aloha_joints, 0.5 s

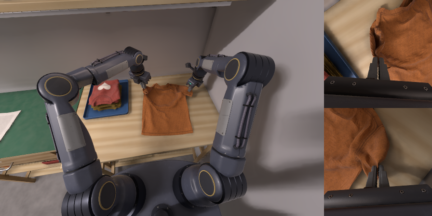R joints -3 43 -16 76 -2 53 -46, 594 -265 859, 14 11 -98, 62 -79 0, 4. L joints 1 56 43 66 -53 74 9, 601 38 918, 14 -10 -98, -56 -83 1, 2. Torso joints 447. Base. Head -7 54. Camera 46 -9 1451, 58 -7 -81, -12 -99 0
[0.026, 0.976, 0.742, 1.160, -0.931, 1.285, 0.166, 0.02, -0.056, 0.747, -0.275, 1.319, -0.037, 0.917, -0.802, 0.04, 0.447, 0.000, 0.000, 0.000, -0.119, 0.949]

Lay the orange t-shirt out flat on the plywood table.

[0.113, 0.991, 0.776, 1.141, -0.929, 1.287, -0.120, 0.00, 0.005, 0.775, -0.221, 1.241, -0.050, 0.983, -0.968, 0.05, 0.447, 0.000, 0.000, 0.000, -0.119, 0.949]
